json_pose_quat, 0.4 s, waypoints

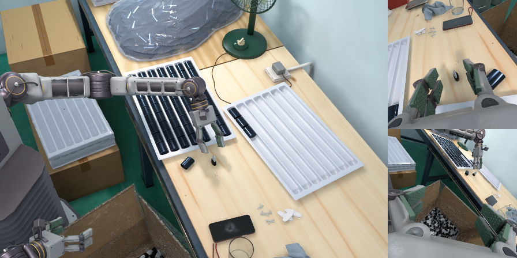R 479 -68 150, 21 84 -51, 96 -9 26, 112. L 739 451 79, 53 -50 -69, -69 -73 0, 58. Camera 1043 -544 1432, -23 60 -77, 93 37 1
{"right": {"position": [0.479, -0.068, 0.150], "rotation": [0.243, -0.597, -0.631, -0.432], "gripper": 0.112}, "left": {"position": [0.739, 0.451, 0.079], "rotation": [0.145, 0.854, -0.340, 0.366], "gripper": 0.058}}

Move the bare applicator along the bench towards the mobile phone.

{"right": {"rotation": [0.243, -0.596, -0.631, -0.433]}, "left": {"position": [0.757, 0.430, 0.038], "gripper": 0.042}}
